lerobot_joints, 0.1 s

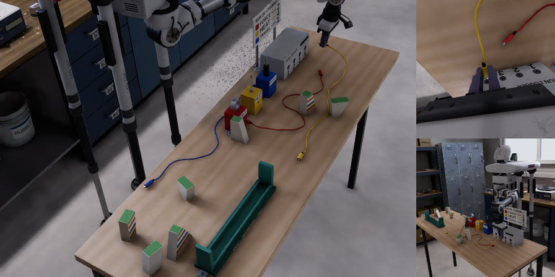R joints -64 99 102 56 78 94 18, 742 405 101, -15 1 -99, -14 -99 1, 12. Torso joints 672. Base. Camera 1175 -1479 1296, -35 66 -67, 91 42 -6
{"j1.pos": -64.1, "j2.pos": 99.1, "j3.pos": 102.0, "j4.pos": 55.7, "j5.pos": 78.0, "j6.pos": 93.7, "j7.pos": 18.0, "grip.pos": 11, "t1.pos": 671.8, "forward.pos": 0.0, "left.pos": 0.0, "turn_left.pos": 0.0}

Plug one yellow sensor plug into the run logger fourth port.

{"j1.pos": -63.9, "j2.pos": 98.3, "j3.pos": 102.3, "j4.pos": 55.2, "j5.pos": 78.2, "j6.pos": 93.1, "j7.pos": 17.1, "grip.pos": 0, "t1.pos": 671.9, "forward.pos": -0.1, "left.pos": 0.0, "turn_left.pos": 0.0}
